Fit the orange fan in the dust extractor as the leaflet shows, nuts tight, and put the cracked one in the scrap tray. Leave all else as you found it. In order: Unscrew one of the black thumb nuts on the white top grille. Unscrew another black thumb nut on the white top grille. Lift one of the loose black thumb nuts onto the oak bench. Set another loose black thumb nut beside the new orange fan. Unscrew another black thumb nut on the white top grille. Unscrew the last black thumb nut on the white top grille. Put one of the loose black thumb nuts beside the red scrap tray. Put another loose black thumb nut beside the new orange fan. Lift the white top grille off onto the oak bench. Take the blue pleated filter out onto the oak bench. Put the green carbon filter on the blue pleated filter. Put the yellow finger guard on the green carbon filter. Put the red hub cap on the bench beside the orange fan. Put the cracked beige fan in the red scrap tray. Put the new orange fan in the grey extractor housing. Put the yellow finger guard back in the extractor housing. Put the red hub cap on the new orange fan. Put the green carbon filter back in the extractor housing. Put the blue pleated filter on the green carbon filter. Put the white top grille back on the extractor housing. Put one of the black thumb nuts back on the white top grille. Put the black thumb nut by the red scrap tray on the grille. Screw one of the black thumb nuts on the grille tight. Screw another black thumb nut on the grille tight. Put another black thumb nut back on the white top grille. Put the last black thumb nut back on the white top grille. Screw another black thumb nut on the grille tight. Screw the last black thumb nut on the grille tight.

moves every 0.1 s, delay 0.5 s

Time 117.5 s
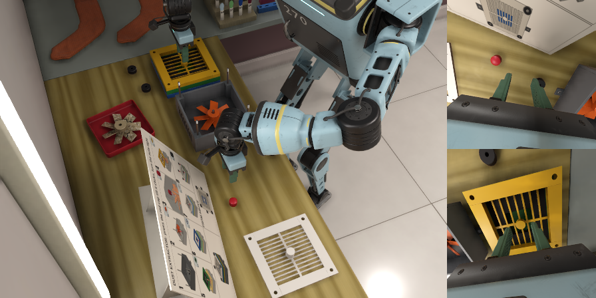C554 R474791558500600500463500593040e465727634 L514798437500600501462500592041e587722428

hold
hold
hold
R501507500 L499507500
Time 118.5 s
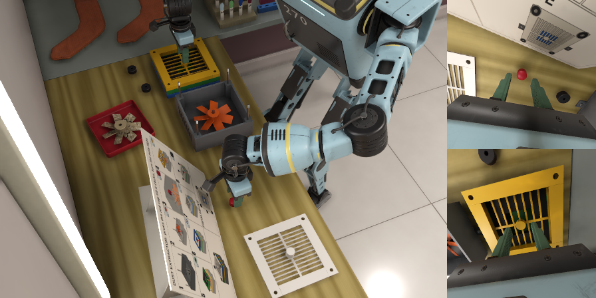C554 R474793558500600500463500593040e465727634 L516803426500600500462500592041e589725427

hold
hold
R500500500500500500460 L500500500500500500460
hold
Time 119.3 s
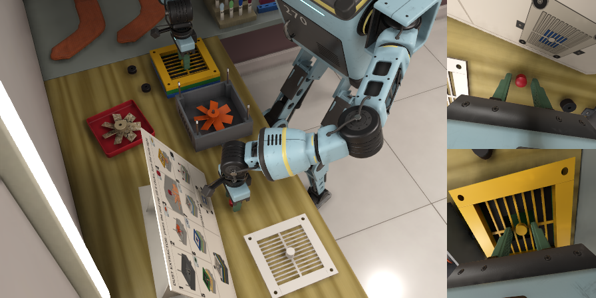C554 R474799558500600500463500593038e464729633 L516809426500600500462500592041e588728428

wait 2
L500492500
L500482500
L499470503
L498462509
L496460519e499477499
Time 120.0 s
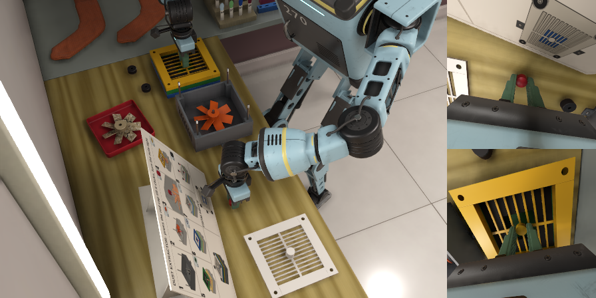C554 R474799558500600500463500593021e464729633 L516809426500600500462500592022e588728428

L494466529e495479501
L492477540e489486504
L490488547e485493507
L489495548e480496510
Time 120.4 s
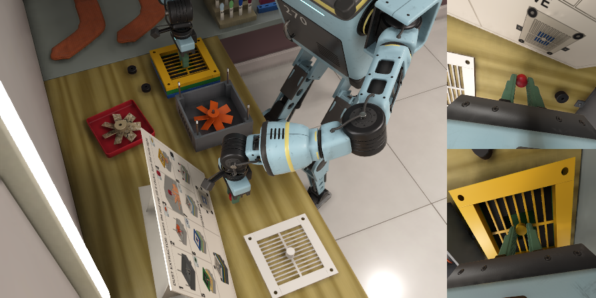C554 R474799558500600500463500593021e464729633 L515797428500600500462500592022e589722427

L489501550
L490504550
L489503550
L489503549
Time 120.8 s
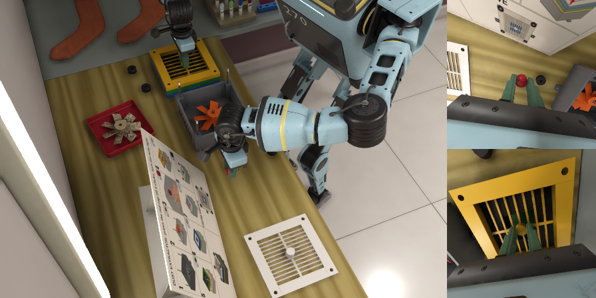C554 R474799558500600500463500593021e464729633 L512786444500600500462500592022e585715428

L489503549e473500520
L490503550
L490502550
L490503547
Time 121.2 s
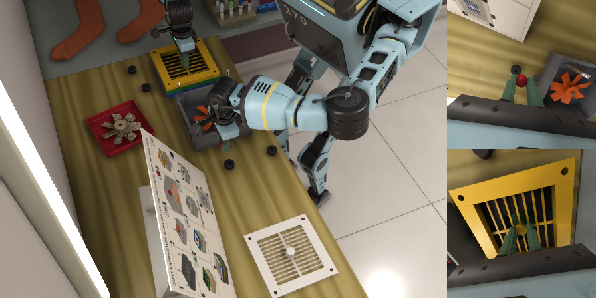C554 R474799558500600500463500593021e464729633 L508787462500600500462500592022e578716432

L491503542
L493502532
L495501521e489499513
L498500510
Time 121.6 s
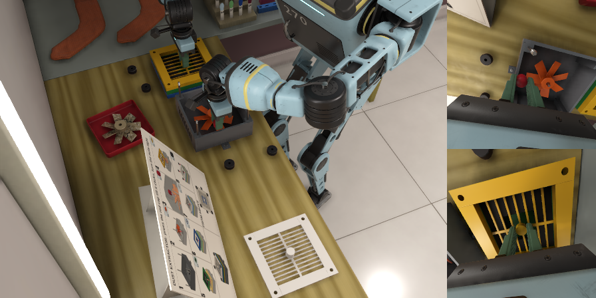C554 R474799558500600500463500593021e464729633 L503788484500600500462500592022e566716441

hold
hold
hold
hold
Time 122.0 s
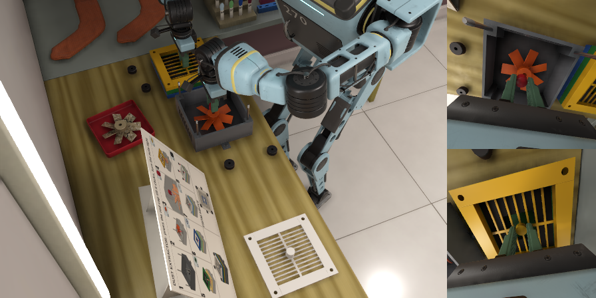C554 R474799558500600500463500593021e464729633 L499789501500600500462500592022e556718452

L501505500
L502510500
L502512500
L502510499
L501509500
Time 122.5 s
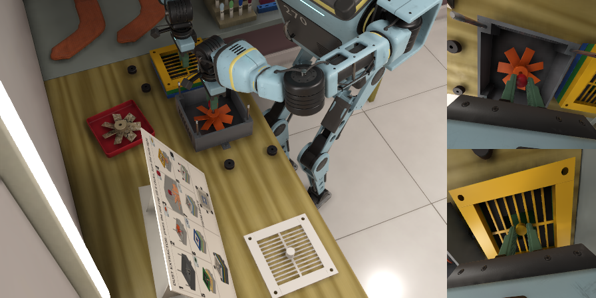C554 R474799558500600500463500593021e464729633 L499789501500600500462500592022e556718452

L500507500
L500506500
L500505500
L500504500
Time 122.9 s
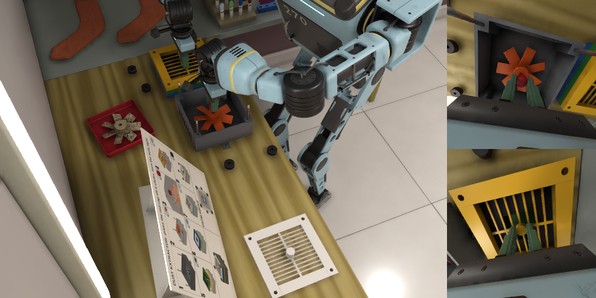C554 R474799558500600500463500593021e464729633 L500792501500600500462500592022e556720452

hold
hold
hold
L500503500
